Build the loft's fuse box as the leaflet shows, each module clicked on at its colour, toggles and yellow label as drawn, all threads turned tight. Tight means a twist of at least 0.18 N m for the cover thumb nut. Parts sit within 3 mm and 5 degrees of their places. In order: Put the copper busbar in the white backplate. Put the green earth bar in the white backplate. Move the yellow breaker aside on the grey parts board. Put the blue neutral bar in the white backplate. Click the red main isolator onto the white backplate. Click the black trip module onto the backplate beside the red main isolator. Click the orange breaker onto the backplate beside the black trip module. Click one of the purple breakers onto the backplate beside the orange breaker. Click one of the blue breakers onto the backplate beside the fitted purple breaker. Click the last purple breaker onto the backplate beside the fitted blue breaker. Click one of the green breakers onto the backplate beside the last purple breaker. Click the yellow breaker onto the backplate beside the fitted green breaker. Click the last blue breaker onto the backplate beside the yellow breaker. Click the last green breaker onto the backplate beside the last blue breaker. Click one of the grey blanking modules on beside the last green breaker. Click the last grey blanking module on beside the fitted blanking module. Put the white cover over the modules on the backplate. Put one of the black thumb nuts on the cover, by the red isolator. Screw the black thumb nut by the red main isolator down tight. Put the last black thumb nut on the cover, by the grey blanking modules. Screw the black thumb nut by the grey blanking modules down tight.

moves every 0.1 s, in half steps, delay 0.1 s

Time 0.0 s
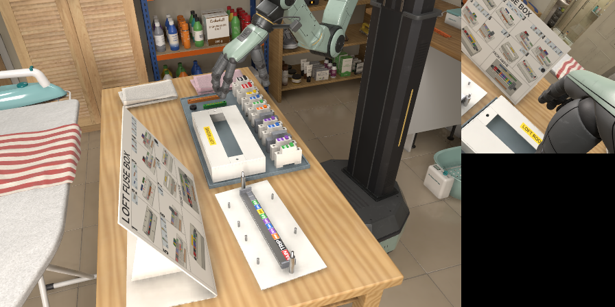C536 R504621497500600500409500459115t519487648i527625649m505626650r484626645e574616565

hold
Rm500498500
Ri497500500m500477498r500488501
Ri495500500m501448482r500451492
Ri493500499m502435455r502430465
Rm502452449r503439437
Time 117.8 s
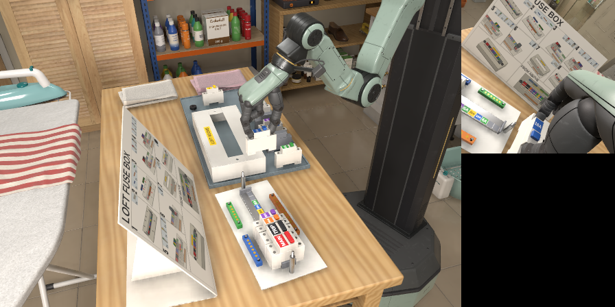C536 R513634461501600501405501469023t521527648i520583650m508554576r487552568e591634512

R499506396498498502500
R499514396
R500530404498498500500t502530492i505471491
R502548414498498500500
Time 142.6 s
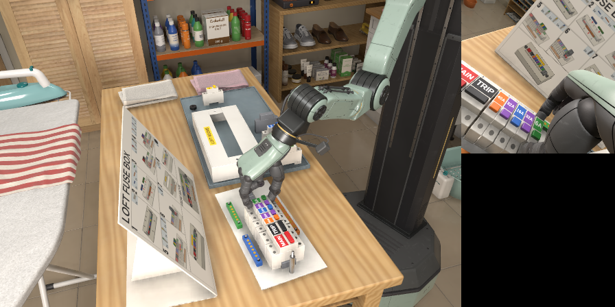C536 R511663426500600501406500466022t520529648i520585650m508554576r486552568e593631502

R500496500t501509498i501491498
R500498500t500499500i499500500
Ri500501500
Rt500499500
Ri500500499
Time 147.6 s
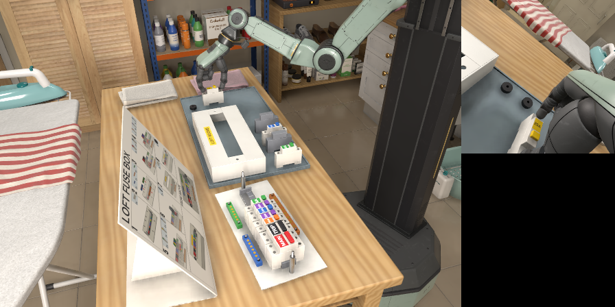C536 R475662583500600500404500472035t519519649i519593650m508553590r487549579e578630564

hold
Rt500501500i500498500
Rt500505500i500495500
Rt500508500i500492500
Rt500511500i501490500
Rt500504500i500495500
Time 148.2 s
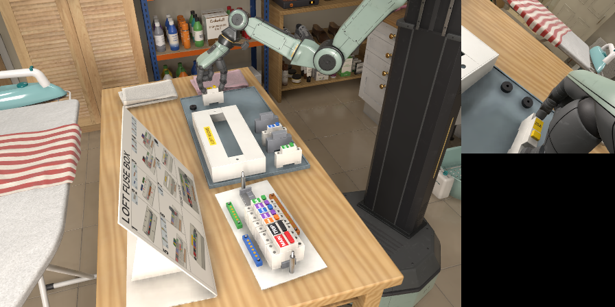C536 R475662583500600501404500472029t520523649i520589650m508553590r487549579e578630564

Rt500499500i500499500
Rt501512497i502486497m500500498r500500499
Rt502526493i504473492m500499496r500500496
Rt504536489i506465488
Rt503535489m500500496r500500496
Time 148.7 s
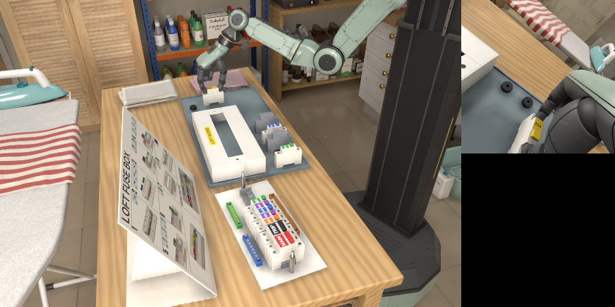C536 R475663583500600501404500472022t520527648i520584650m508552587r487549577e578630564

Rt503536488i506465487m500500496r500500497
Rm500500496r500500497
Ri504464487m500500496r500501497
R502494500t505535489i503465487m500500496r500501497
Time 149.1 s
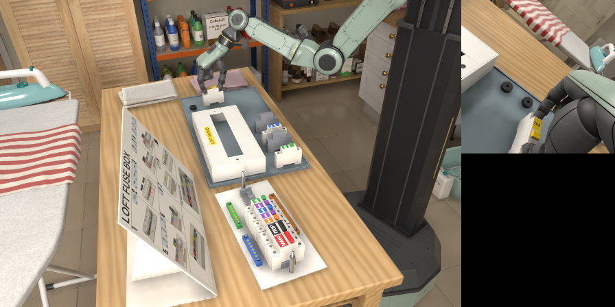C536 R475662583500600501404500472021t518528648i523584650m508552582r487549573e578630564

R502470496t505534490i502466488m500500496r500501497
R503444488t506532490i502467489m500500497r500501497
R510432460t506531491i502469490m500501497r500501497
R517434429500498500500t505529492i504471491r500501498
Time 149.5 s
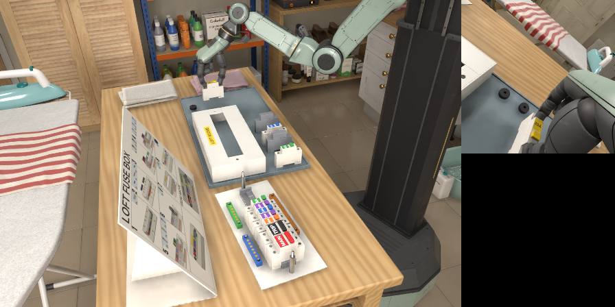C536 R475654581499600501404500473022t520527648i520584650m508552578r487550569e577630564

R520452407t504528492i504472491m500502499r500501499
R523472397498498498500t502528492i504473492m500501499
R525488393498498498500t502527492
R525494395t502529492i505471491
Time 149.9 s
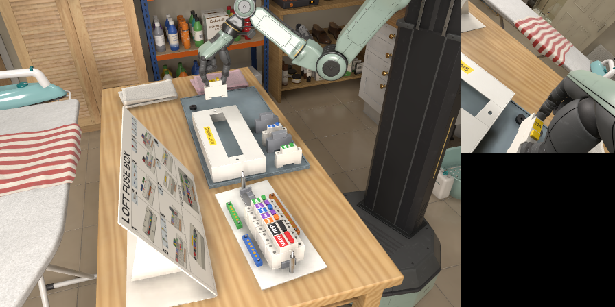C536 R480645560499600501404499471023t521527648i520584650m508554576r486551568e579632556

R525498393500498498500t502530491i505470490
R527500393t502531491i505469490
R525500393498498500500
R525500395498498500500i505468490
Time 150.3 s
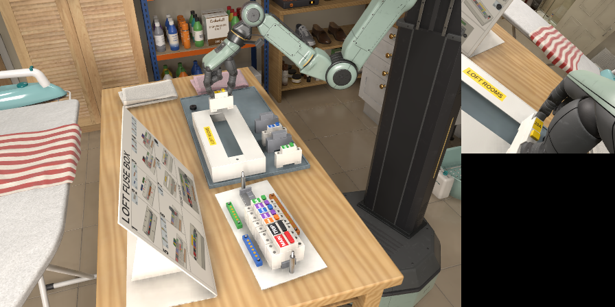C536 R485645537500600501404500471023t521527648i520584650m508554575r486551568e583635546

R525498395
R525500395
R525500395500498500500
R525500395498496500500t501530491i505470490
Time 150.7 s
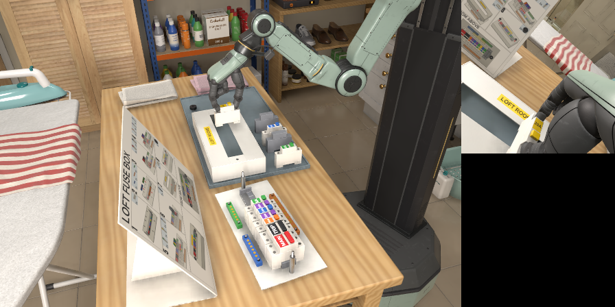C536 R491645513500600501405500470023t521527648i520584650m508554575r486551568e587637537

R525500393
R525500395t501529492i505471491
R525498395500498500500
R525498393
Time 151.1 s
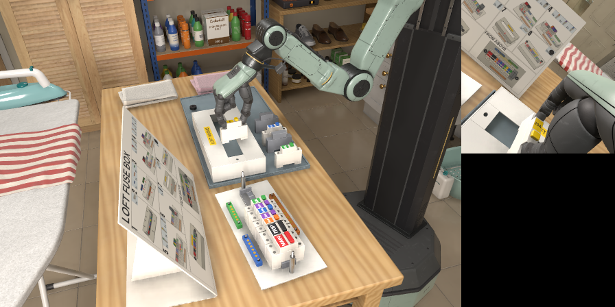C536 R496645490500600500405500468023t520527648i520584650m508554575r486551568e589637529

R525500393
R525500395498498500500
R525500395
R525500395498498500500
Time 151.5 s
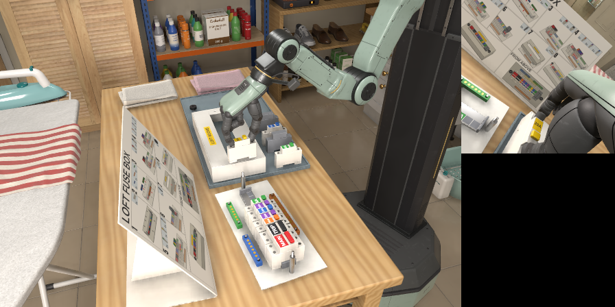C536 R501645466500600501405500467023t520527648i520584650m508554575r486551568e590635519

R527504395
R525510397500498500500
R524528403t502528492
R520542415498498500500
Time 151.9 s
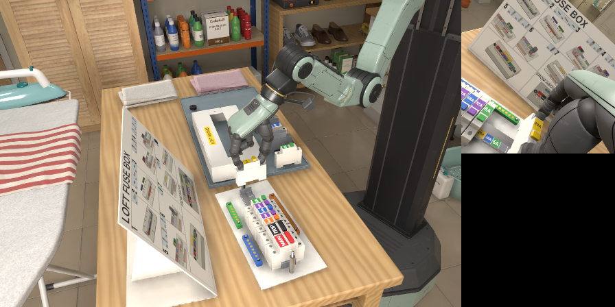C536 R507647443500600501406500466023t520527648i520584650m508554575r486551568e590632508

R515550443
R509546472t502529492
R502528492
hold
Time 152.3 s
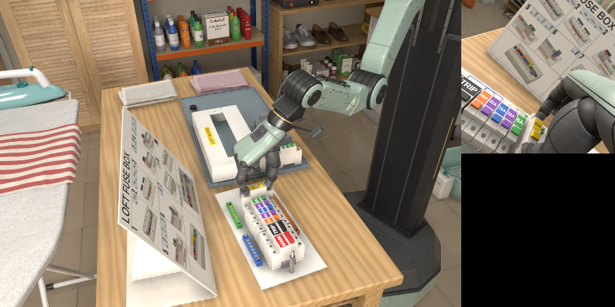C536 R510658432500600501406501466023t520527648i520584650m508554575r486551568e592631504

hold
hold
R502500496500502500500
R504504492502504500500
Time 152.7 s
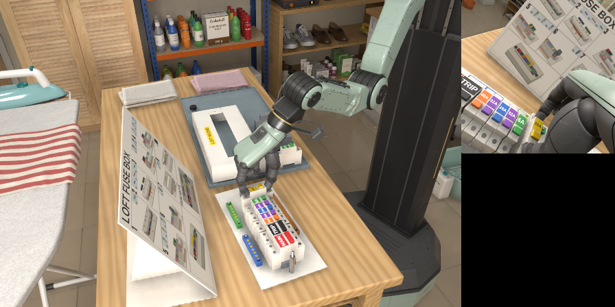C536 R509658432500600500406500466023t520527648i520584650m508554575r486551568e592631504

R502508492
R502512496
R500516500
R500518500
